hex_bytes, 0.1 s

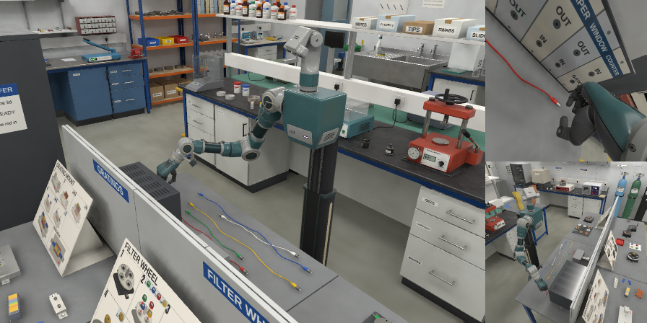R -366 889 1614, -15 97 20, -79 0 -62, 12, tips 17 28 107, 18 66 108, 6 43 74, -10 40 66, -21 39 60. Base. Camera 946, 0 42 91, 100 -1 0

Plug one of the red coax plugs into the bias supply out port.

81187B849800800800E08800800800800800800800800800800800800800800800800800800
